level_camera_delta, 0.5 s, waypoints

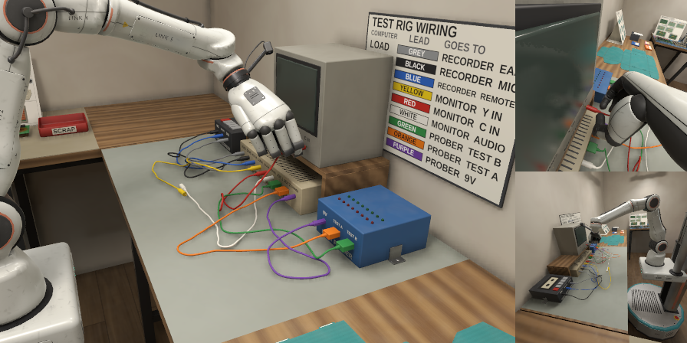R 75 375 959, 37 91 19, 42 2 -91, 2, tips 24 50 154, 25 84 157, 9 61 105, -14 57 94, -30 55 85. Base. Camera 519, 0 40 92, 100 0 0

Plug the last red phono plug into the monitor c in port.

R502502500500500500498t501507501i501491500m500500500r500501499l500501500 B500500500
